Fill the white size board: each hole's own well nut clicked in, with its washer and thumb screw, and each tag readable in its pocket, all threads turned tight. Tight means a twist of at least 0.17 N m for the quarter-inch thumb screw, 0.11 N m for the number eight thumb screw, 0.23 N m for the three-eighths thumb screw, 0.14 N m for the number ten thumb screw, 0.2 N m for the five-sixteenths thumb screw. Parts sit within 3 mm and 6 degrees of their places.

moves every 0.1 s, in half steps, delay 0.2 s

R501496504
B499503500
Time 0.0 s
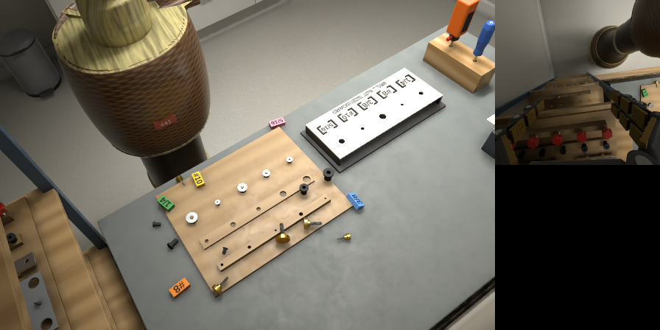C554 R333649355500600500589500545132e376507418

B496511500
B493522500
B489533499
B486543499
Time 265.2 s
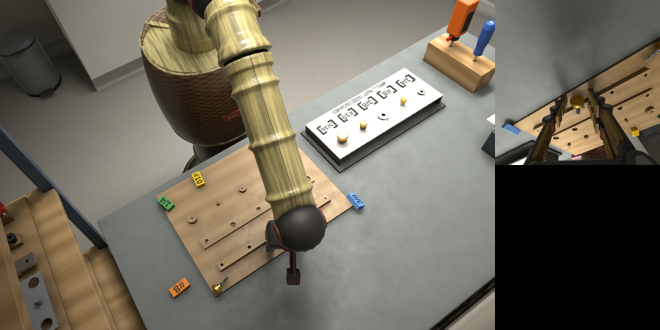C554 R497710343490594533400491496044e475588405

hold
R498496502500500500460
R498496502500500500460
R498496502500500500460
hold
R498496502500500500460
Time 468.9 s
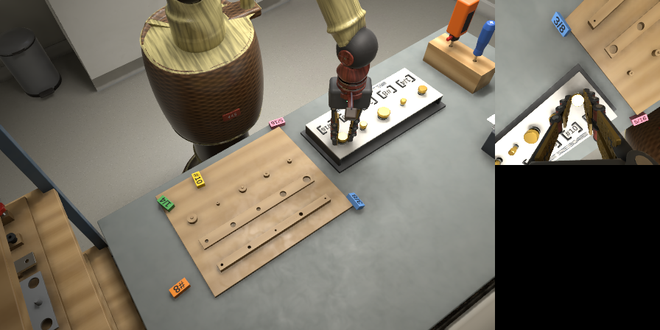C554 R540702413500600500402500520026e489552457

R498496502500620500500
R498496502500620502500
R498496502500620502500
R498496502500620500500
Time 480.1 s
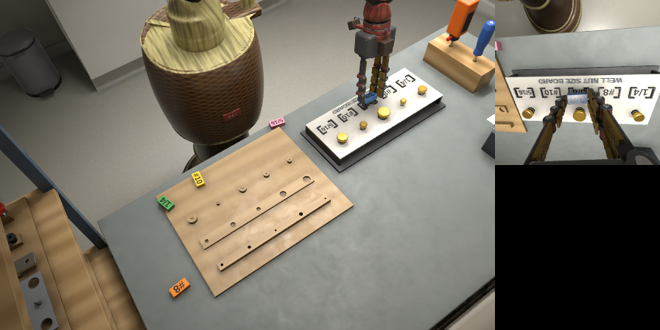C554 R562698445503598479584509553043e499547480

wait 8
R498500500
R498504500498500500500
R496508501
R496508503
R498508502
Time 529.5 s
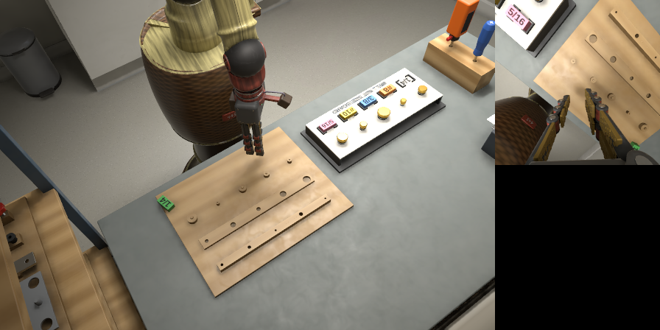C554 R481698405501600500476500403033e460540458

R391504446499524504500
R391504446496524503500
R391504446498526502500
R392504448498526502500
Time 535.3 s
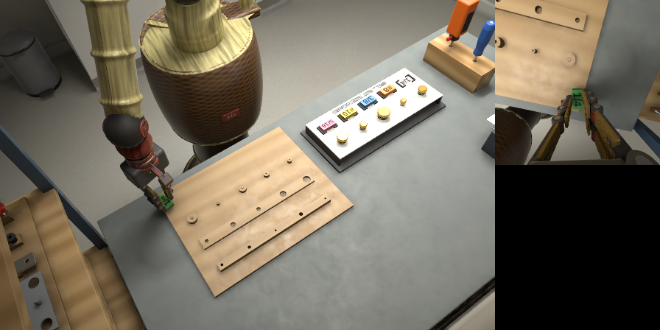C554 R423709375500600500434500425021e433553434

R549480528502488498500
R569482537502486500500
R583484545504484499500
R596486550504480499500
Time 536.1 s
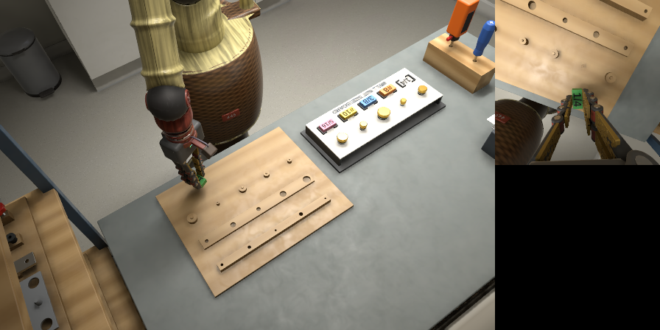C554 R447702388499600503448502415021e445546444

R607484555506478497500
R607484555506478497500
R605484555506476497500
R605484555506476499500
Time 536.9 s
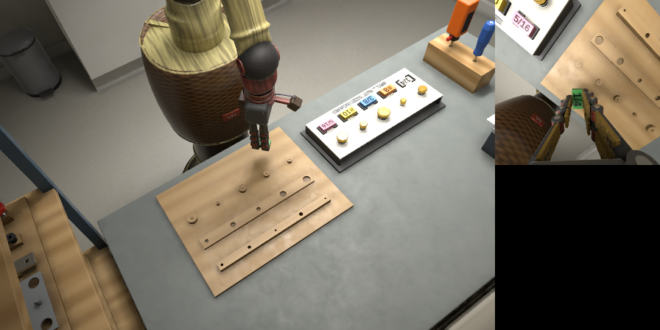C554 R490697410496600508478507403021e465542457

R604484553506476499500
R604486553506476499500
R604488553506478499500
R604490553506478499500
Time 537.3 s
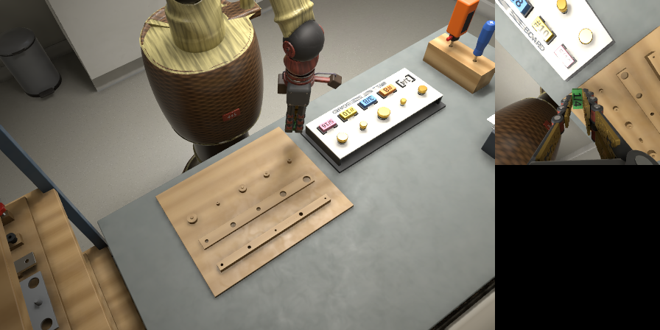C554 R512695421494599510494510401021e475542462

R604492553504478499500
R604494553504476499500
R606496553504476499500
R606496553506476499500
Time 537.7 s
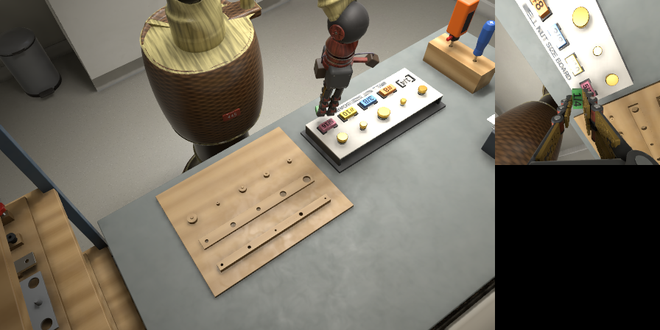C554 R533693432491599512510512401021e485544466

R607498555506478501500
R606496553504478501500
R606496553504478501500
R604498553504476499500
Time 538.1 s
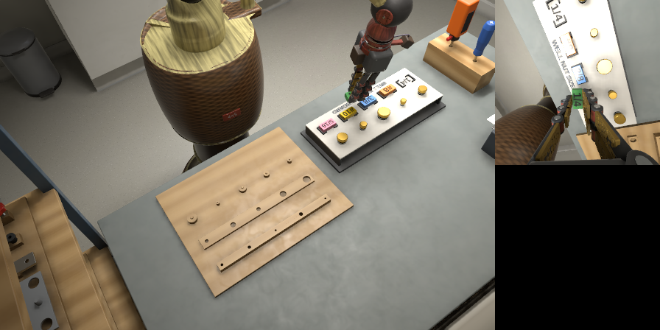C554 R554693443487598512526515405021e498549469

R604500553504478499500
R596502549504480499500
R587504544502482502500
R569508537502484502500
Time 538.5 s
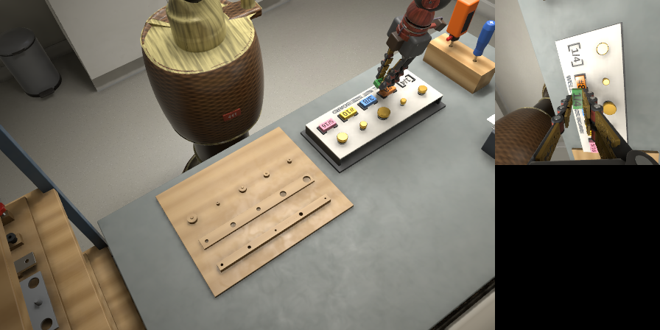C554 R576693454484598512540518410021e512556473

R554512529502486500500
R534514519
R518514511502496498500
R507510505
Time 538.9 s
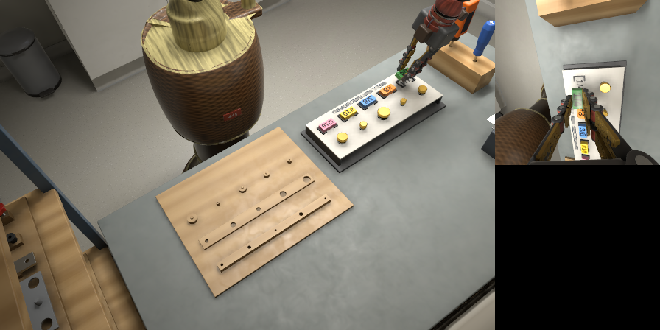C554 R591695462480597511550520416021e522565477

R500508502
hold
hold
hold
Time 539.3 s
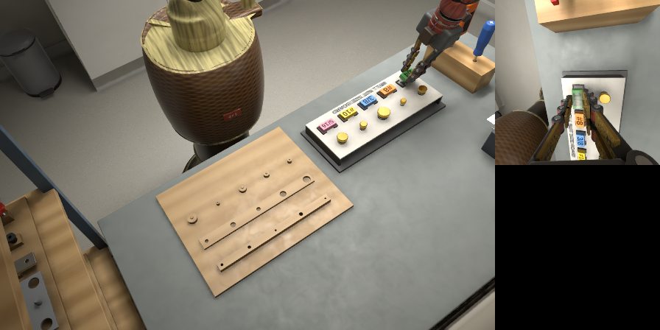C554 R594698463481597512552520417021e525567477

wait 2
R494496501
R494496499
hold
R496496501
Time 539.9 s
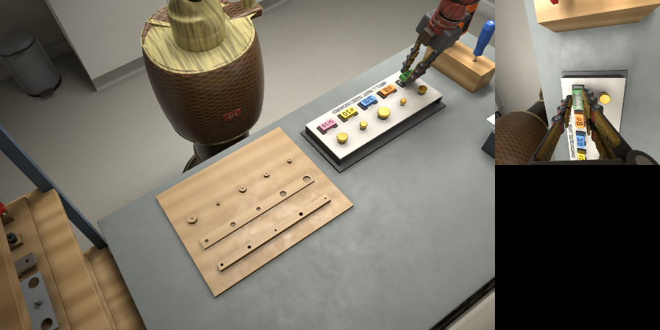C554 R594699463481597512552520417021e525567477

hold
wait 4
R496498501
R496502503
R494506503
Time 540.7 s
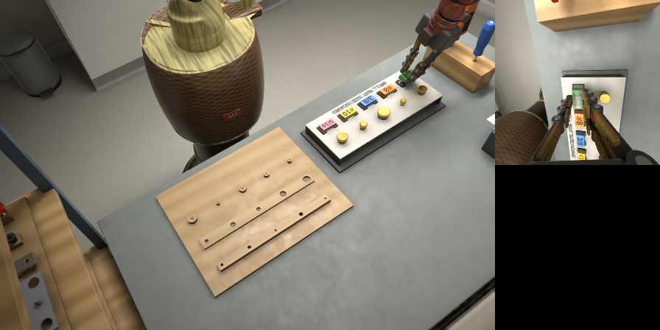C554 R593699463481597512552520417021e525567477

R494508503498498500500
R494508501
R496504501
R498500500
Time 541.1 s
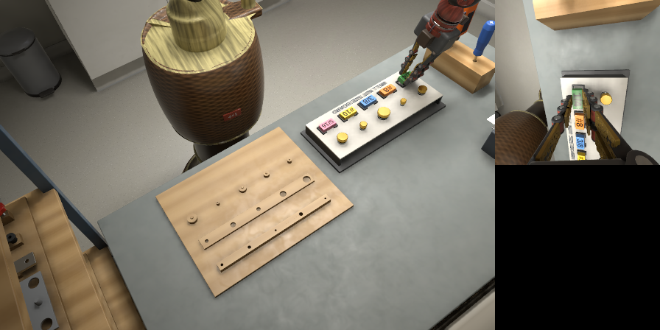C554 R593701463481597511552520417021e525568477

R502496500
R502496500
R504496501
R502498502499500496500
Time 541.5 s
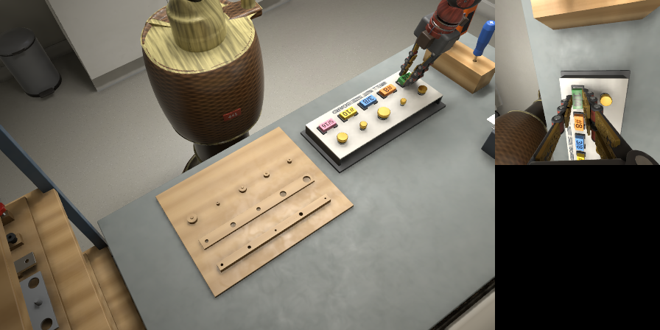C554 R593701463481597511552520417021e526569477

R500498502497500492500
R496498501491500485500
R496498503489500482500
R494498503488500480500
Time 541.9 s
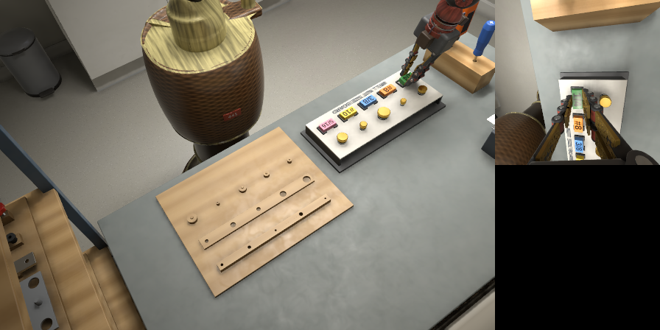C554 R594702463483598510553517417021e525568477

R494500503489500482500
R494500503491500485500
R494500501494500491500
R494498501497500494500
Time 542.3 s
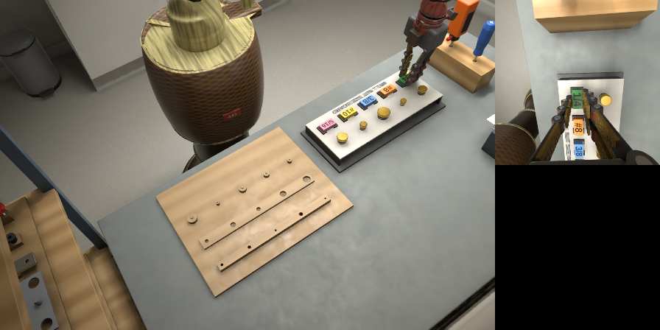C554 R593702464497600502554503416021e520562480

R494498501
hold
hold
R496498501500500500510
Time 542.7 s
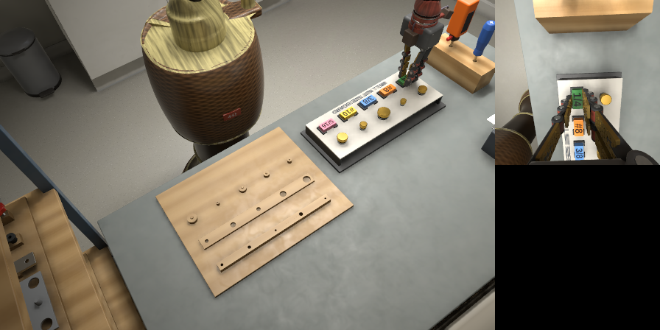C554 R593702464500600500554500416021e518561481

R496498501500500500509
hold
Re519502495
hold
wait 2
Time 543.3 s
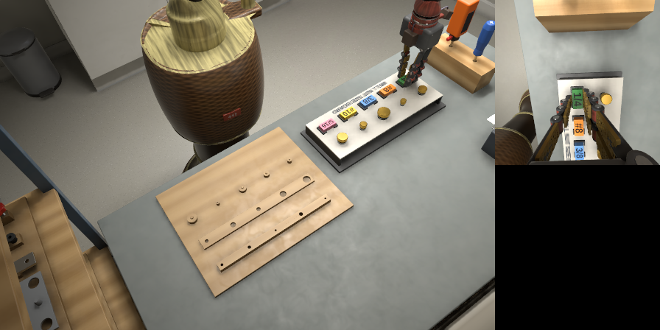C554 R592703464500600500554500416027e518560481

hold
R496490503500500500530
R494484503
R487472506
R475464510
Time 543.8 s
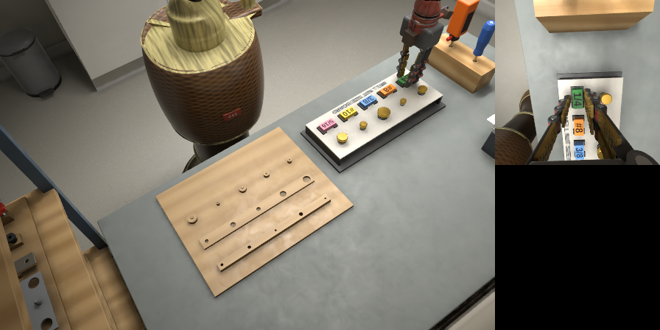C554 R592702464500600500554500416030e518560481

R462452517
R453444522
R444436526
R436436529
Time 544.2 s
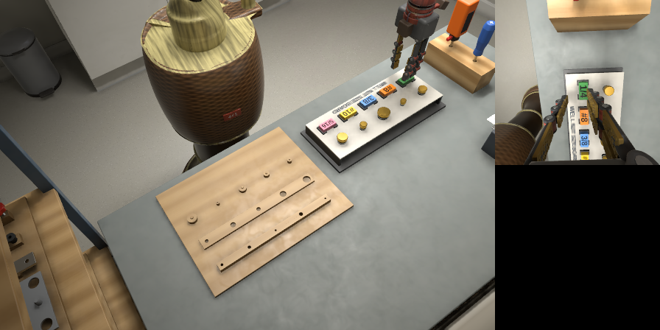C554 R587695466500600500554500416045e513555483

R434438530
R438444527
R449452523
R461464519
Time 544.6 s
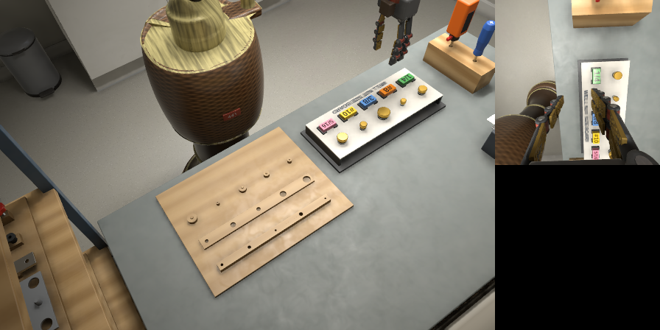C554 R575683472501600500554499416060e499544487

R474474513
R483484507
hold
hold
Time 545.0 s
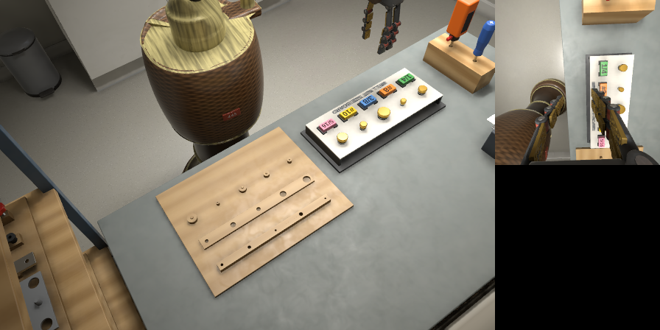C554 R568677475500600500554499416060e490539490

hold
hold
hold
hold
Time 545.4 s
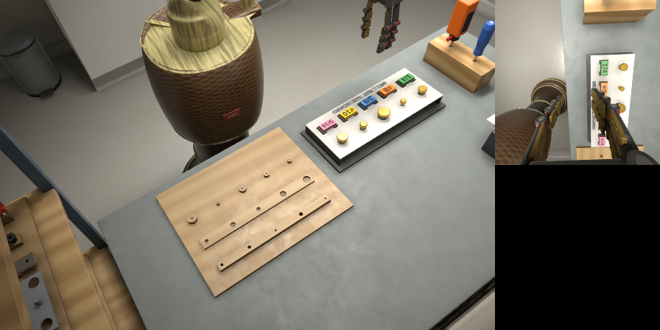C554 R568676475500600500554500416060e489538490

hold
hold
hold
hold
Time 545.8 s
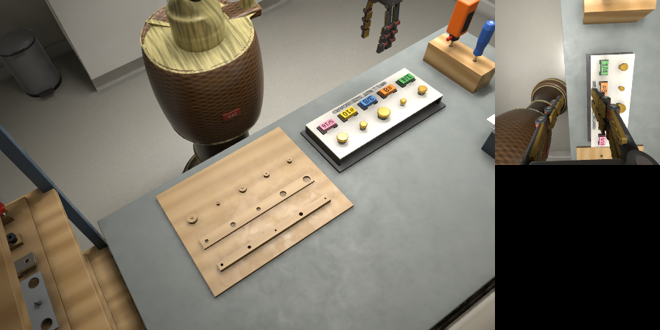C554 R568676475500600500554500416060e489538490

hold
hold
hold
hold
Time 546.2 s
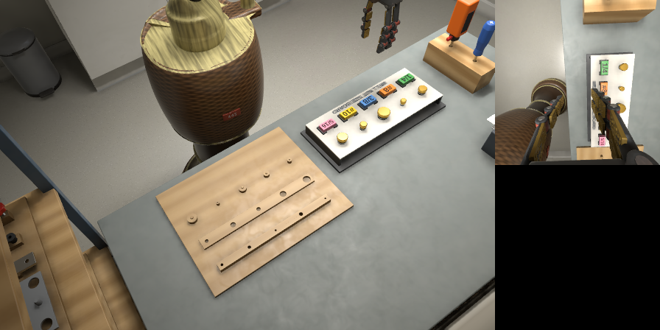C554 R568676475500600500554500416060e489538490

done
